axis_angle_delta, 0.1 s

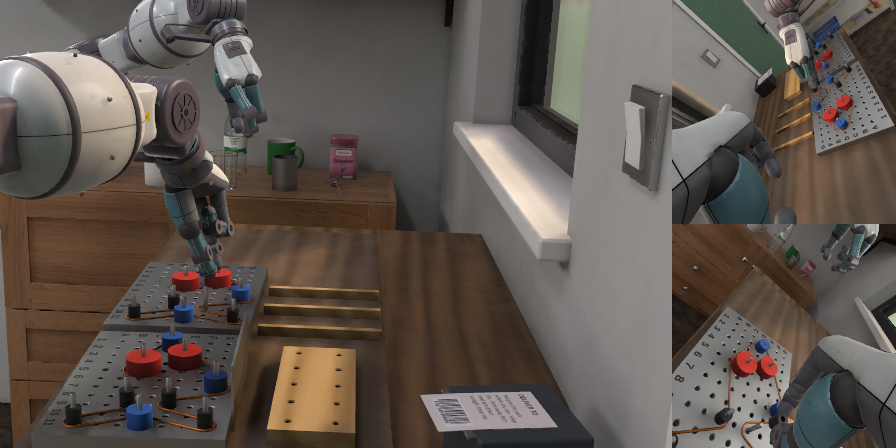R 611 -112 100, 22 -1 -98, 20 98 4, 0, tips 21 44 153, 24 75 155, 9 55 79. L 622 258 213, 20 3 -98, -36 93 -4, 23, tips 24 -28 133, 25 -88 136, 9 -54 93. Camera 770 -1279 463, 1 97 -25, 100 0 4

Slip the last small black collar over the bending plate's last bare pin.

right position: -0.6 0.2 -0.9; rotation: 0.23 0.32 -0.92 1.3; gripper: 0.0; thumb: 0.1 0.6 -0.2; index: 0.1 -0.7 -0.2; middle: 0.0 -0.1 0.1
left position: 0.0 0.0 0.0; rotation: 0.95 -0.27 0.14 0.1; gripper: 2.3; thumb: 0.0 0.1 0.0; index: 0.0 0.1 0.0; middle: 0.0 0.0 0.0
